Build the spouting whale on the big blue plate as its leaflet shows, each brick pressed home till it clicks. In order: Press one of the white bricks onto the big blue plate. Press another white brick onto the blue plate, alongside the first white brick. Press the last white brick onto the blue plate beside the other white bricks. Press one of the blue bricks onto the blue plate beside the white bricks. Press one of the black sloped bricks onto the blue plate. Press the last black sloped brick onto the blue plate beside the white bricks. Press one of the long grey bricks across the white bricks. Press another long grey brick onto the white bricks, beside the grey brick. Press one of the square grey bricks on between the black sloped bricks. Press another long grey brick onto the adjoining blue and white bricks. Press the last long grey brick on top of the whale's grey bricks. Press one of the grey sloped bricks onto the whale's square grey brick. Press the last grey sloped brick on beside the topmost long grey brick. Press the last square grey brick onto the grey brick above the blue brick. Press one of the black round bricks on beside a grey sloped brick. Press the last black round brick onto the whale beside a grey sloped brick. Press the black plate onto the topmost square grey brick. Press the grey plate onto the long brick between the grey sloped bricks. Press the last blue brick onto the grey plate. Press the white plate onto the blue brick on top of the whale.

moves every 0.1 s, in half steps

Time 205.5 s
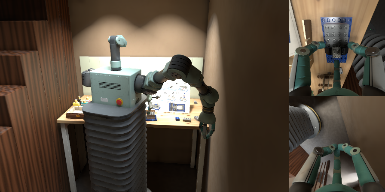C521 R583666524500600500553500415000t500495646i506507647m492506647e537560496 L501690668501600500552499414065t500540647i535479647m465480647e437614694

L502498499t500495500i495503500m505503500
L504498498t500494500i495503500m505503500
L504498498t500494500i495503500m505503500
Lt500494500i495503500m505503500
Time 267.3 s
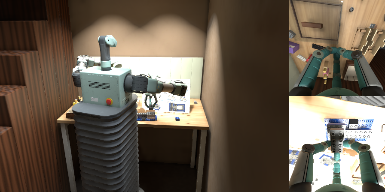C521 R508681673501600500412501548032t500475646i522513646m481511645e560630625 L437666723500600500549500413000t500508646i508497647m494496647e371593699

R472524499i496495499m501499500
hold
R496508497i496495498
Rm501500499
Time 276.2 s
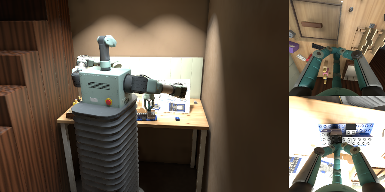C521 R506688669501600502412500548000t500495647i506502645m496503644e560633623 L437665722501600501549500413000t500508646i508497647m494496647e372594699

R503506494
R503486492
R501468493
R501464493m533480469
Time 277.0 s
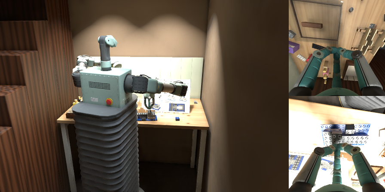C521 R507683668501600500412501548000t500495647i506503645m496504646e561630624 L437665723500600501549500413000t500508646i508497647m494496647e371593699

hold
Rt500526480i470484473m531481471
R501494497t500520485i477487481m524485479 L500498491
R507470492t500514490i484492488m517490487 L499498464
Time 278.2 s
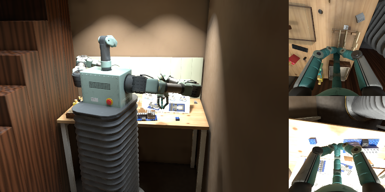C521 R535674646500600501412500548000t500493646i508505646m494505647e579620592 L438665688500600501549501413000t500508646i508497647m494496647e370594699

R611488375 L497498472
R600484367
R592480360
R580474355i496499498
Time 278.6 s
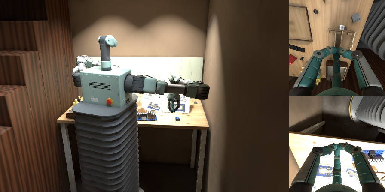C521 R552672625500600501412500548000t500493646i508505646m494505647e582612561 L438665684500600501550500413000t500508646i508497647m494496647e370594699

R570472349
R558468346
R549464342e423416330
R543462340e406422337
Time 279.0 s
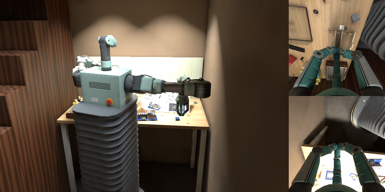C521 R563668601500600501412500548000t500493646i508505646m494505647e573598531 L438665684500600500549500413000t500508646i508497647m494496647e370594699

R540462342
R534468354
R528474373
R520496408
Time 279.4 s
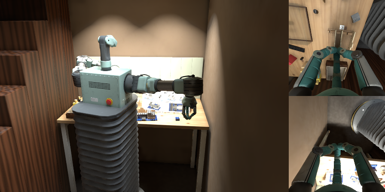C521 R570663576500600501412500548000t500493646i508505646m494505647e556587509 L438665684500600500549500413000t500508646i508497647m494496647e370594699

R513516442
R506520472
R501514488
hold
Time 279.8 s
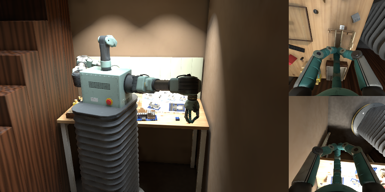C521 R572665569500600501412500548000t500493646i508505646m494505647e551585504 L438665684500600500549500413000t500508646i508497647m494496647e370594699

hold
Ri495499498
hold
hold
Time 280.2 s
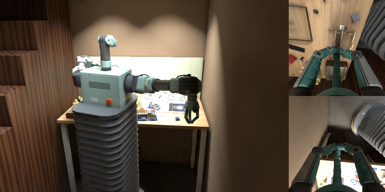C521 R571666569500600500412500548000t500493646i508505646m494505647e551585504 L438665684500600500549500413000t500508646i508497647m494496647e370594699

hold
R498496501
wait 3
B500500499
B501498493
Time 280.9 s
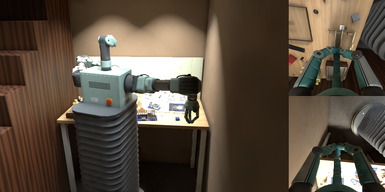C521 R571665569501600500412500548000t500493646i508505646m494505647e551585504 L438665684500600500549500413000t500508646i508497647m494496647e370594699

B502494482
Rt500504498 B503489468
R501500497 L504498498 B503484455
B504480444
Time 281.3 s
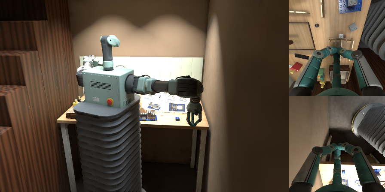C521 R574665555501600500418501557000t500493646i508505646m494505647e549585495 L453666683501600500540500409000t500508646i508497647m494496647e384594703

B505477435
Li495503497 B505475428
B505473422
B505472419
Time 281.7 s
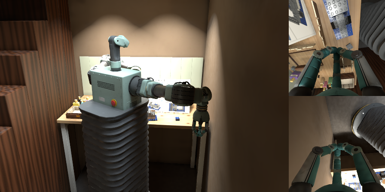C521 R576665525501600500431500573000t500493646i508505646m494505647e539585472 L485665675500600500520500402000t500508646i508497647m494496647e420594709

B505472419
B505473422
B505474427
B505477433
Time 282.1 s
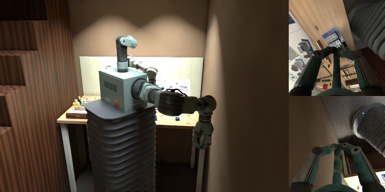C521 R572666493500600500449500586000t500493646i508505646m494505647e523585450 L515665660500600500499500400000t500508646i508497647m494496647e460594707

B504480442
Lm504502497 B504484453
B503488466
B502493479
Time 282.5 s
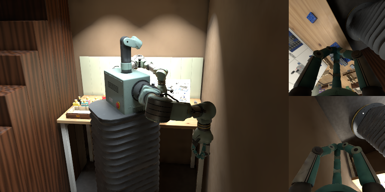C521 R566666476501600500460500592000t500493646i508505646m494505647e511585438 L531665648500600500486500401000t500508646i508497647m494496646e484594702

B501498490
B503502491
B508504481
B514506466
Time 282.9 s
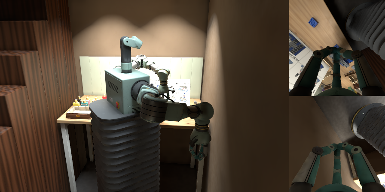C521 R562665474501600500464500593000t500493646i508505646m494505647e508585437 L535665647501600500482500402000t500508646i507497647m494496646e490594702

B520509453
B524511443
B528512434
B531512426
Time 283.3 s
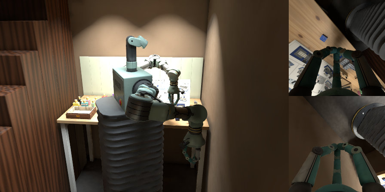C521 R553665468500600500480500598000t500493646i508505646m494505647e493586440 L555666644500600500466500406000t500508646i507497647m494496646e517594704

Lt500497498 B533513421
B533513419
Lm505503498 B533513420
Lt500497499 B532513422
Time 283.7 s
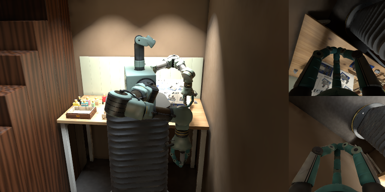C521 R537665462500600500503500600000t500493646i508505646m494505647e473585449 L579665633500600500445500416000t500508646i507497646m494496646e557594700

B531513427
B528512434
B524510443
B518508453
